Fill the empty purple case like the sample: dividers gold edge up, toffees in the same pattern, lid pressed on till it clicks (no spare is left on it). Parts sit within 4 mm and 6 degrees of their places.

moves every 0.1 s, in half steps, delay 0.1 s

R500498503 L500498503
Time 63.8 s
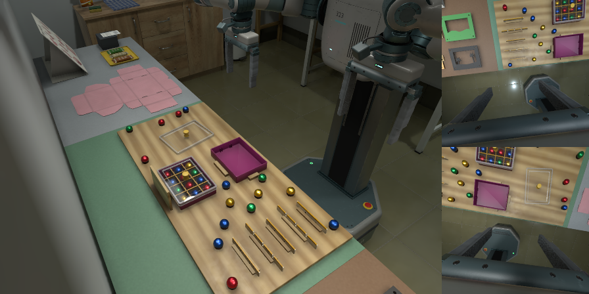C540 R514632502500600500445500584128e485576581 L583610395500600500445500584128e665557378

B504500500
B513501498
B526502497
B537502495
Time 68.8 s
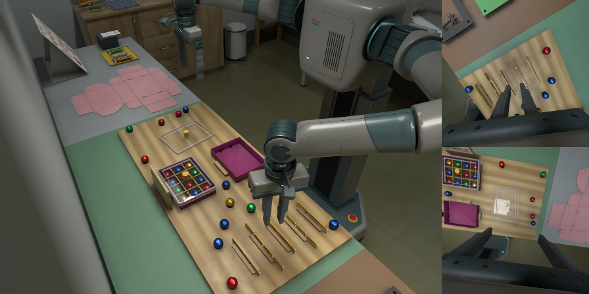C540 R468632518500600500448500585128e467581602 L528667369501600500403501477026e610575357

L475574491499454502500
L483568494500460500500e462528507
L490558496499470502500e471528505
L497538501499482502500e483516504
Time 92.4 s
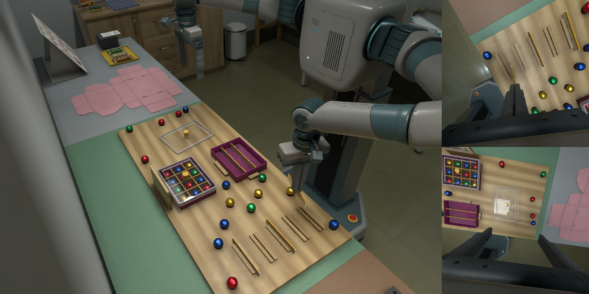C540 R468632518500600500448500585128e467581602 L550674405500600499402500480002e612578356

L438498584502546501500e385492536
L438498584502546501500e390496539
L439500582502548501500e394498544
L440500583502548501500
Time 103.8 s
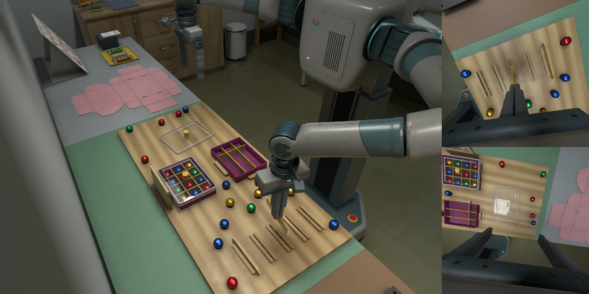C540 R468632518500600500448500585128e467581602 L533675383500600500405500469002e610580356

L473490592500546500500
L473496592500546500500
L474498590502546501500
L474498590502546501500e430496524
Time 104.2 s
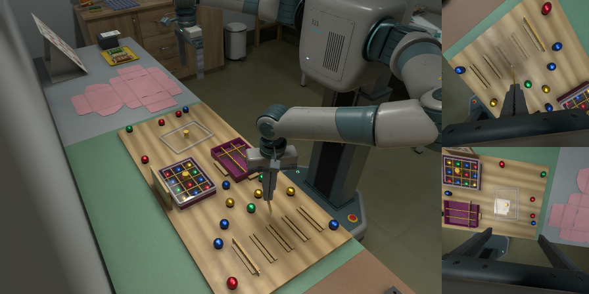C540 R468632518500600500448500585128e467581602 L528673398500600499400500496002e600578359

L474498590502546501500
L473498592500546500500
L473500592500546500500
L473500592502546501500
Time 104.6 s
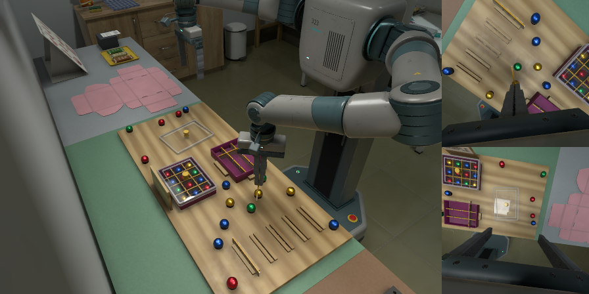C540 R468632519500600500448500585128e467581602 L523673414500600500403500523002e588578363

L474498590502546501500
L474498590502546501500e423500546
L474498590500546500500e425494547
L474498590500546500500
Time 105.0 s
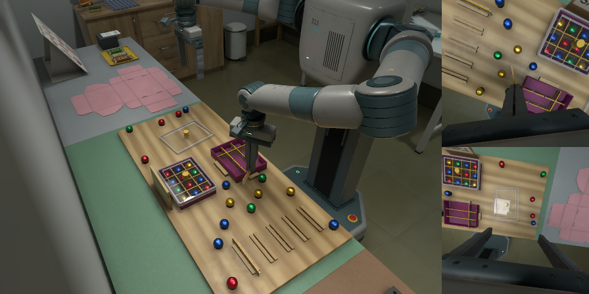C540 R468632519500600500448500585128e467581602 L518674429500600500412500548002e575578369

L474500590502546501500
L474500590502546501500
L475506588502546501500
L477512585500544500500
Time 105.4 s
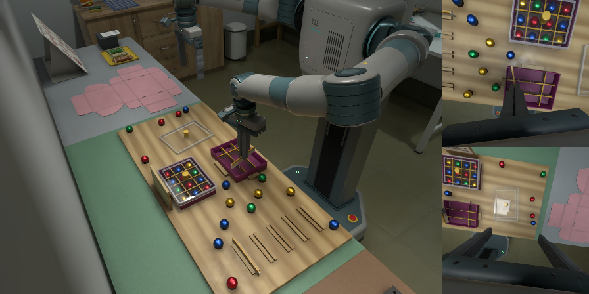C540 R468632519500600500448500585128e467581602 L513674444500600500428500570002e562578378

L481524568500538500500
L489530547502530501500
L495524523501518503500
L501514510
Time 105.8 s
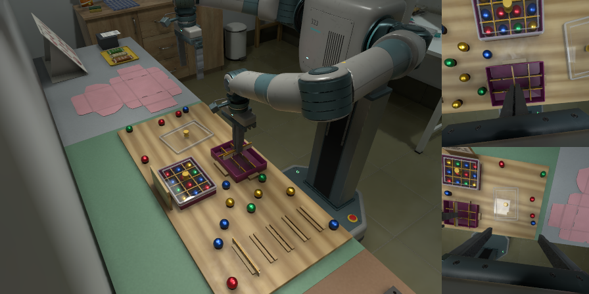C540 R468632519500600500448500585128e467581602 L510678455500600500445500584002e553581387

hold
L503500499500502500500
hold
hold
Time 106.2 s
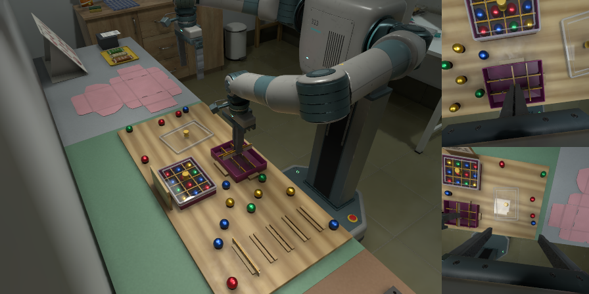C540 R468632519500600500448500585128e467581602 L510679456500600500447500585002e552583388

hold
hold
L503502499
L504506500
L504510500
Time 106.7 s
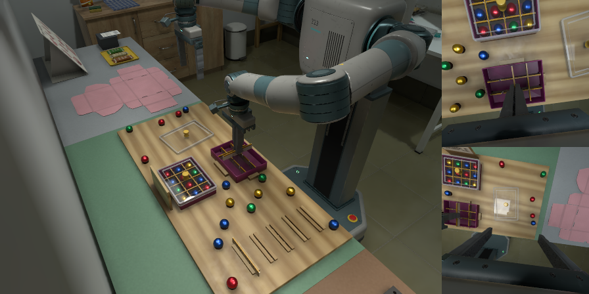C540 R468632519500600500448500585128e467581602 L510679456500600500448500585002e552583388

L503512499
L503512499
L503512499
L503512499
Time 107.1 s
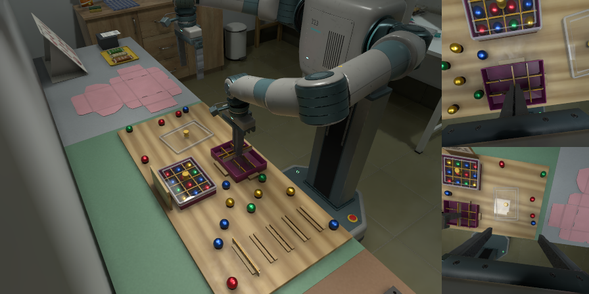C540 R468632519500600500448500585128e467581602 L510682456500600500448500585002e552584388

L503514499
L503514499
L503514499
L503512499
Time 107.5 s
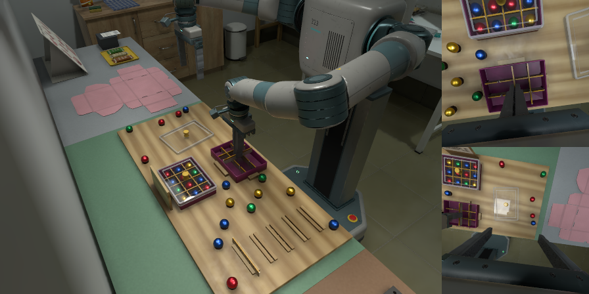C540 R468632519500600500448500585128e467581602 L510684456500600500448500585002e551586388

L503512499
L502512501
L502514501
L502518501
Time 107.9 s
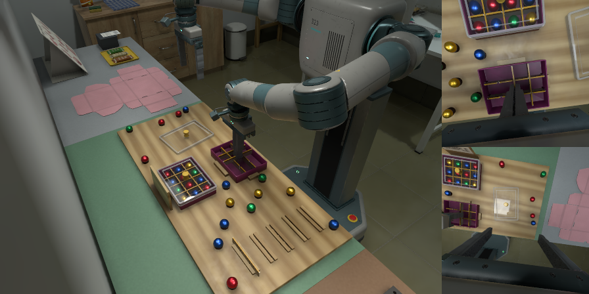C540 R468632519500600500448500585128e467581602 L510686456500600500447500585002e551587388

L501500498
L501494498
hold
hold
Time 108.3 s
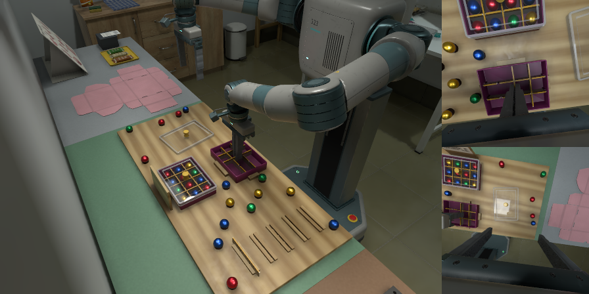C540 R468632519500600500448500585128e467581602 L510686456500600500448500585002e551588388

hold
hold
L501496498
L503482499
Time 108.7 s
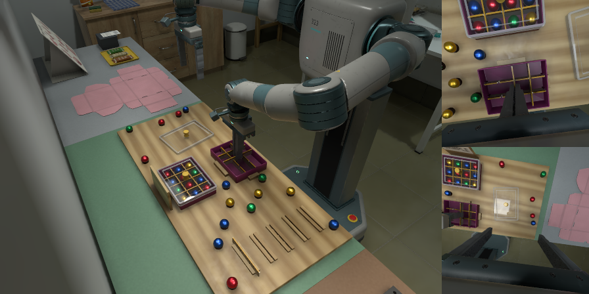C540 R468632519500600500448500585128e467581602 L510686456500600500448500585002e551588388

L503468499
L503456499
L503456499
L502470501
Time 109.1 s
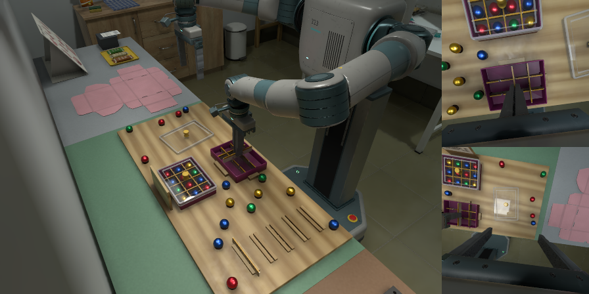C540 R468632519500600500448500585128e467581602 L510681456500600500447500585002e552585387

L502484501
hold
hold
L503498499
hold
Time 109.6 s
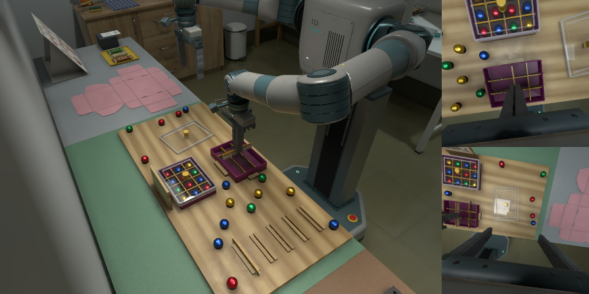C540 R468632519500600500448500585128e467581602 L510678456500600500448500585002e552583387

hold
hold
L504500498
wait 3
L503498499
hold
hold
L503500499
L503504499
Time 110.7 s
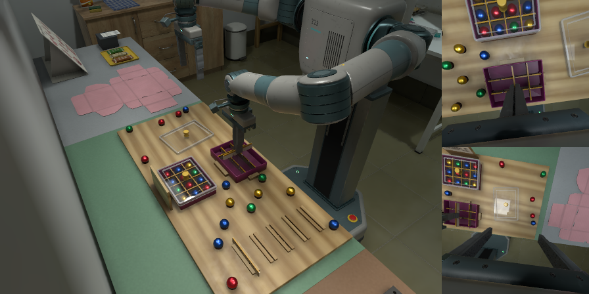C540 R468632519500600500448500585128e467581602 L510678455500600500448500585002e552583387

L503510499
L503512499
L503514499
L503514499
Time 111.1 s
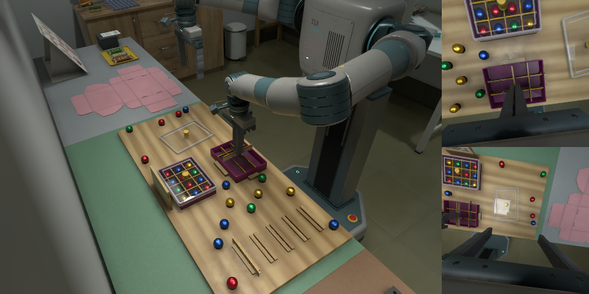C540 R468632519500600500448500585128e467581602 L510680455500600500448500585002e552584387

L503514499
L503512499
L503512499
L503512499
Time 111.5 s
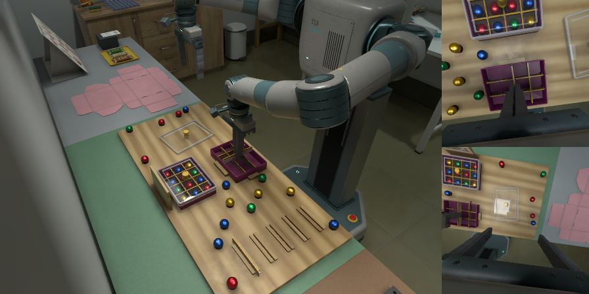C540 R468632519500600500448500585128e467581602 L510683455500600500448500585002e552586387

L503514499
L503514499
L503514499
L503512499
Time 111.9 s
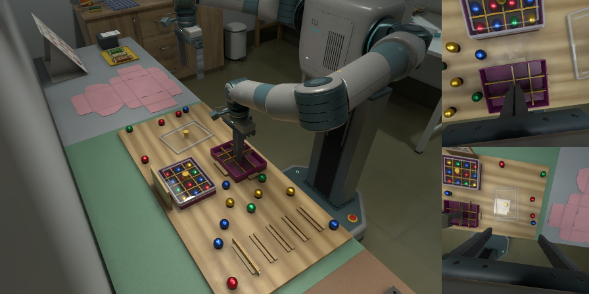C540 R468632519500600500448500585128e467581602 L510685455500600500448500585002e552587387

L503512499
L503516499
hold
hold
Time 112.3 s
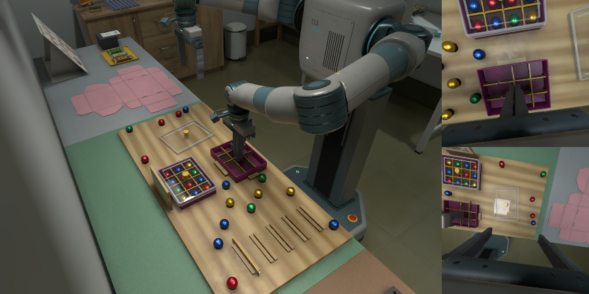C540 R468632519500600500448500585128e467581602 L510688455500600500448500585002e551589388

hold
L503500499500500500524
hold
hold
hold
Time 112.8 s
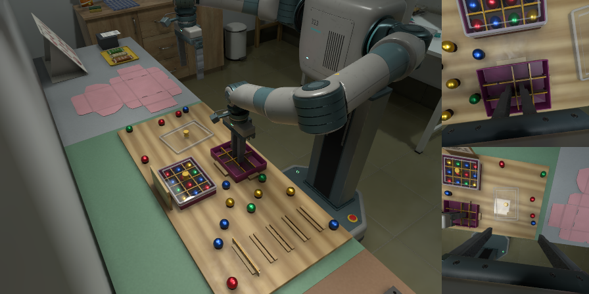C540 R468632519500600500448500585128e467581602 L510688455500600500448500585026e551590388

L503492499
L503474499
L501454491500494500500
L502440471500482500500
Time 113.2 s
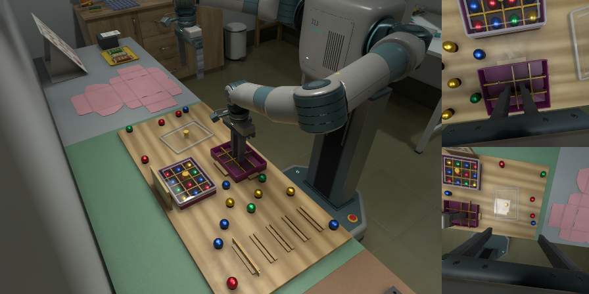C540 R468632519500600500448500585128e467581602 L510686455500600500447500585026e551589388

L504442446500468500500
L503456421500460500500
L503474405500456500500
L501486397500454500500
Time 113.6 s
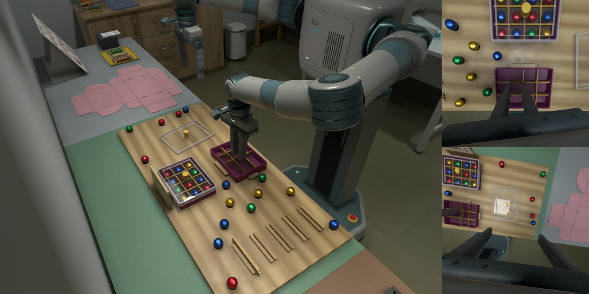C540 R468632519500600500448500585128e467581602 L510677446500600500433500574026e557583382

L503494395500452500500e562494451
L505498394498452499500e558492456
L505498394498454499500
L503498395498454499500
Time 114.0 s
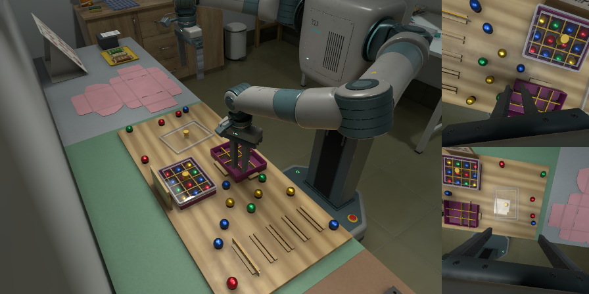C540 R468632519500600500448500585128e467581602 L510677428500600500415500553026e568582374

L503498395499454502500
L503500395499454502500
L503498395499454502500
L504498396500454500500
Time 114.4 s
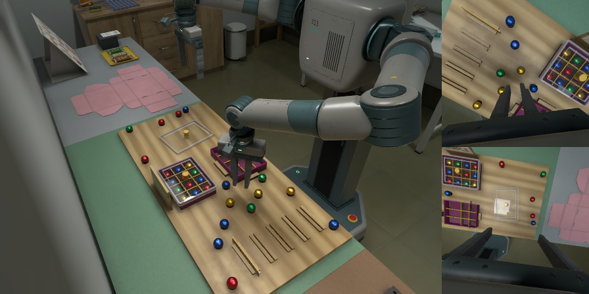C540 R468632519500600500448500585128e467581602 L510677411500600500404500529026e577582368

L503498395500452500500
L503498395500452500500e538502481
L503498395498454499500e530500486
L504498396497454501500e524502489
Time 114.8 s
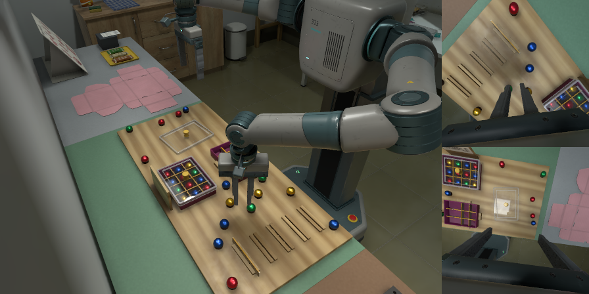C540 R468632519500600500448500585128e467581602 L511676393500600500400500501026e585583363

L504500396497454501500e523504491
L503500395499454502500
L503502395500454500500
L503508395500454500500
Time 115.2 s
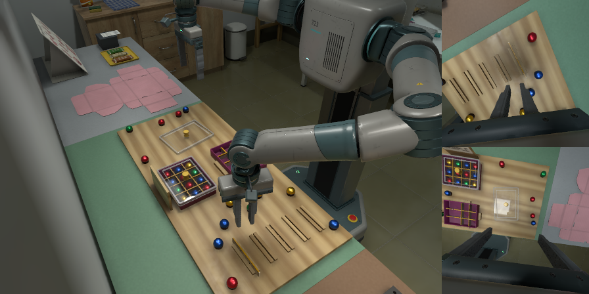C540 R468632519500600500448500585128e467581602 L511677375500600500403500474026e590583361

L502518407500456500500
L502532433497464501500
L501536461497474501500
L503528483497484501500
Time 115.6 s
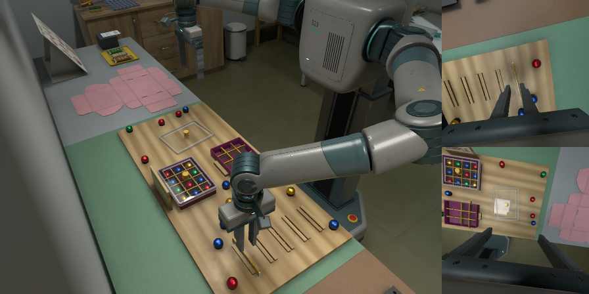C540 R468632518500600500448500585128e467581602 L511680360501600501413501451026e592586361

L502512494
hold
hold
hold
hold
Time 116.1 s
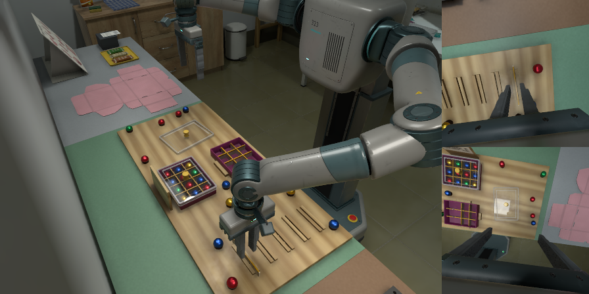C540 R468632518500600500448500585128e467581602 L511683359501600500415500447026e592588361

L501498503
hold
L501498503
L501498503
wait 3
L500520500
L498538499
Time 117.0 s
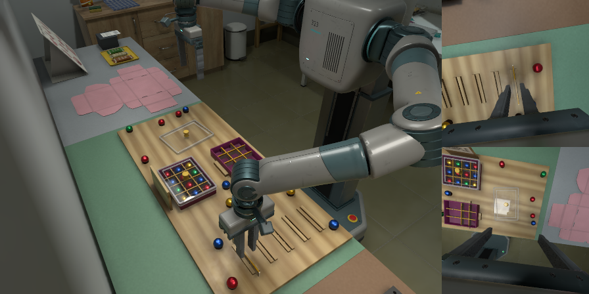C540 R468632518500600500448500585128e467581602 L511683359501600500415500447026e592588361

L498538499
hold
hold
hold
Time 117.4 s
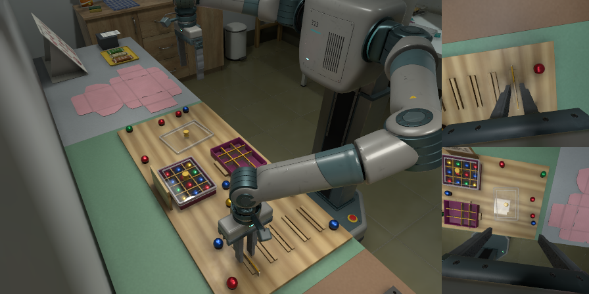C540 R468632518500600500448500585128e467581602 L510689359501600500415501447026e590591361

L503496502500502500474
hold
L502498501
hold
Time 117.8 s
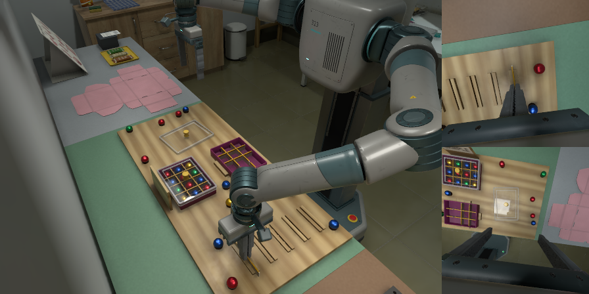C540 R468632518500600500448500585128e467581602 L510689359501600500415501448002e590591361

L502494501
L502478501
L502456501
L503434514499512502500
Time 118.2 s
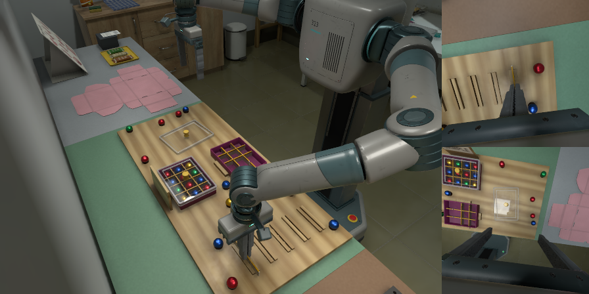C540 R468632518500600500448500585128e467581602 L510687359501600500415501448002e590591361

L505424529500524500500
L506434554500538500500
L508452574501544498500
L505472589501546498500
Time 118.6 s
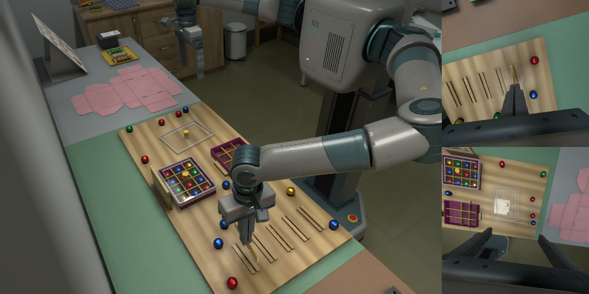C540 R468632518500600500448500585128e467581602 L511676365500600499408500461002e593585360

L507486594501546498500e483484508
L507494597502546501500
L509496598502546501500
L509498598503546499500
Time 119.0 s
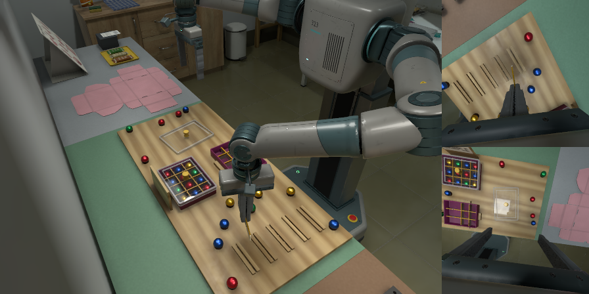C540 R468632519500600500448500585128e467581602 L511673380500600499401500487002e591582361

L509498598501546498500
L509498598501548498500
L509498598500548500500
L507498597500546500500
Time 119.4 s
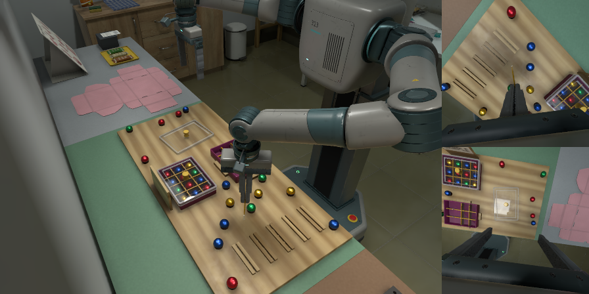C540 R468632518500600500448500585128e467581602 L512673397500600499401500515002e587581363

L509498598502546501500e454496523
L509500598503546499500
L507498597502548501500
L507498597500548500500
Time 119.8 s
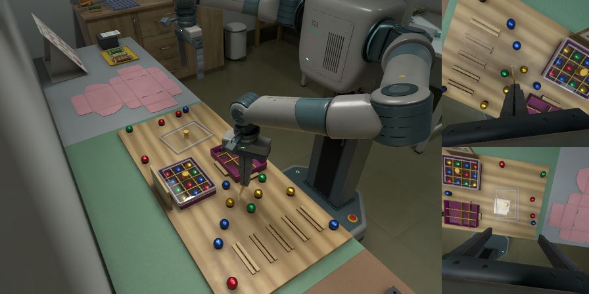C540 R468632519500600500448500585128e467581602 L513673413500600500409500541002e581580366

L507498597500546500500
L509500598501546498500
L510502596501546498500
L508506595500546500500e440504542
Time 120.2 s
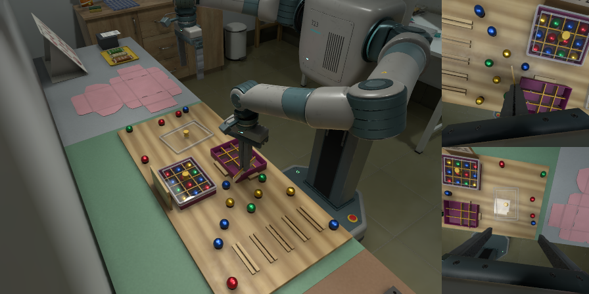C540 R468632519500600500448500585128e467581602 L514673430500600499424501565002e572580371

L509512591502546501500e442506544
L508522574502540501500
L507530552502532501500
L505526527502520501500
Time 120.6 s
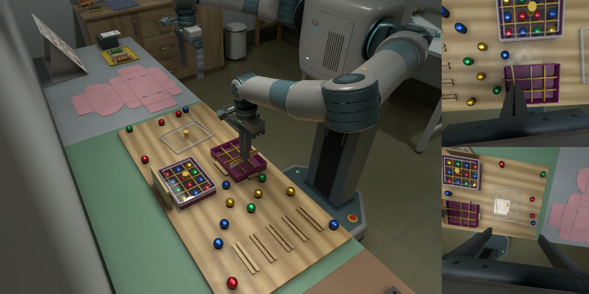C540 R468632519500600500448500585128e467581602 L515676444500600500443500582002e562581378

hold
hold
L503500499500500500500
hold
hold
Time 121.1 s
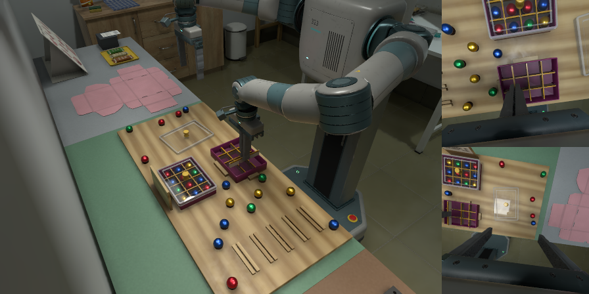C540 R468632519500600500448500585128e467581602 L515679446500600500448500585002e560584380

hold
hold
hold
L504498498
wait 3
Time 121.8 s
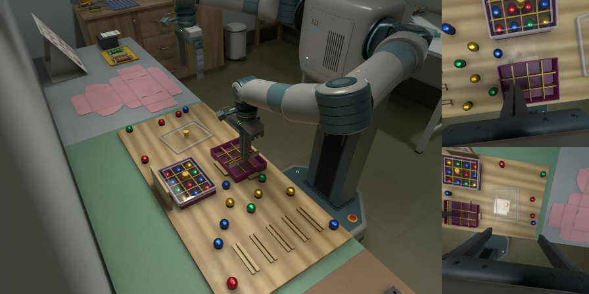C540 R468632519500600500448500585128e467581602 L515679446500600500448500585002e560584380

hold
L502502501
L502504501
L503508502
L503510499
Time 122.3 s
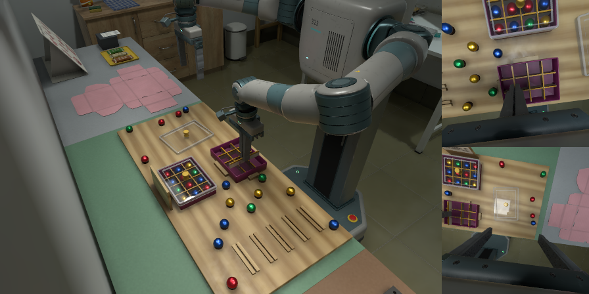C540 R468632519500600500448500585128e467581602 L515680446500600500448500585002e560584380

L503512499
L503514499
L503514499
L503514499
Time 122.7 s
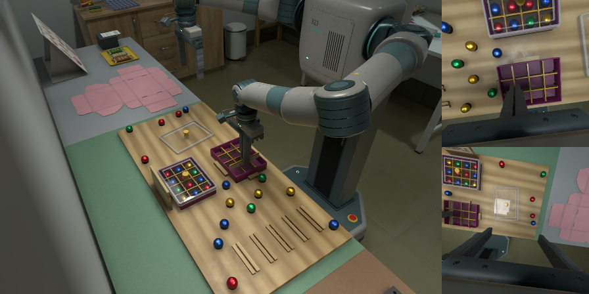C540 R468632519500600500448500585128e467581602 L515682446500600500448500585002e560585380

L503514499
L502512501
L503512499
L503512499
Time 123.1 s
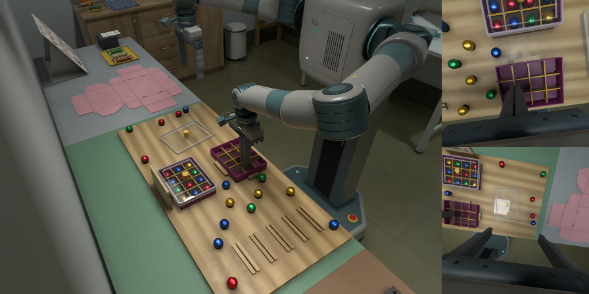C540 R468632519500600500448500585128e467581602 L515684446500600500448500585002e560587380

L503514499
L503514499
L503514499
L503510499
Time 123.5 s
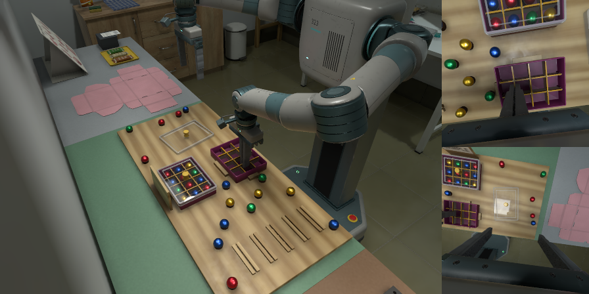C540 R468632519500600500448500585128e467581602 L515687446500600500448500585002e559589380

hold
hold
L503502499
hold
hold
L503498499500500500500
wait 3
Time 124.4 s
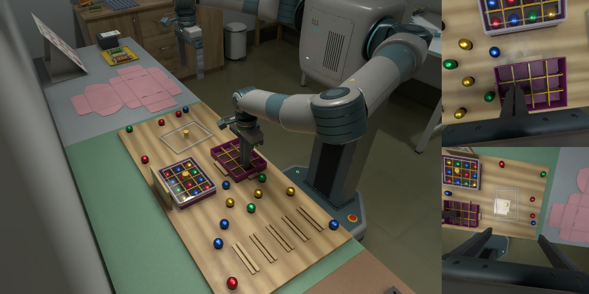C540 R468632519500600500448500585128e467581602 L515688446500600500448500585002e559590380

L503498499500500500524
hold
hold
hold
hold
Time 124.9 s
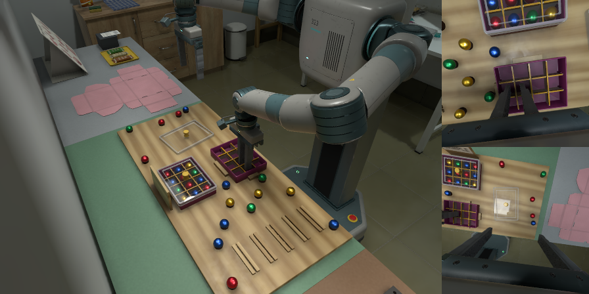C540 R468632519500600500448500585128e467581602 L515688446500600500448500585026e559590380

L503484499
L503468499500500500516
L504456498500510500500
L508454495500522500500
L513458491500534500500
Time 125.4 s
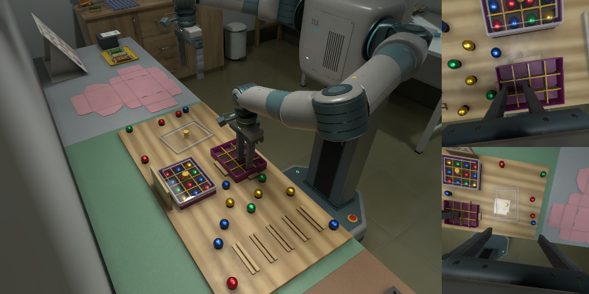C540 R468632519500600500448500585128e467581602 L515684446500600499448500586042e560587380

L517466485500540500500
L524476477500542500500
L529482473500544500500
L530488472500544500500
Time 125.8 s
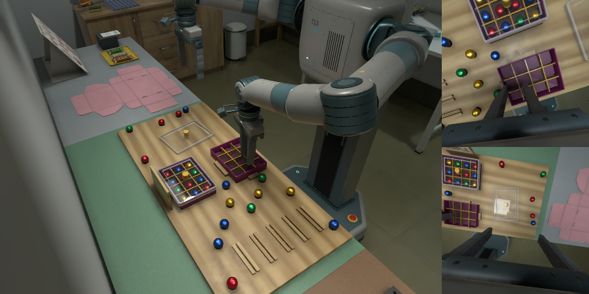C540 R468632519500600500448500585128e467581602 L518678444500600500468500595042e563583377

L531494470501544498500
L530498472501544498500e530490479
L531498470500544500500
L530500472500544500500
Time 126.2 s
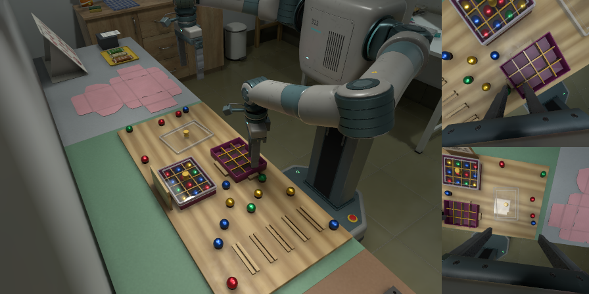C540 R468632519500600500448500585128e467581602 L522677439500600500493500600042e569581373

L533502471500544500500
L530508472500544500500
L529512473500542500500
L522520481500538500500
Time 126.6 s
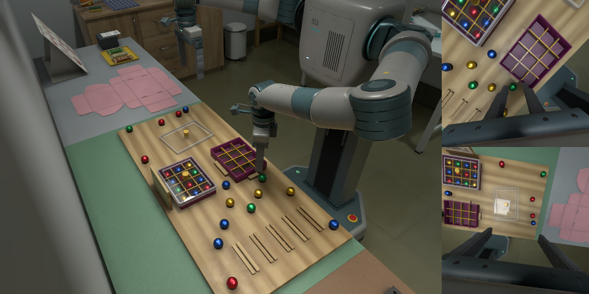C540 R468632519500600500448500585128e467581602 L527677434500600500520500598042e574580370

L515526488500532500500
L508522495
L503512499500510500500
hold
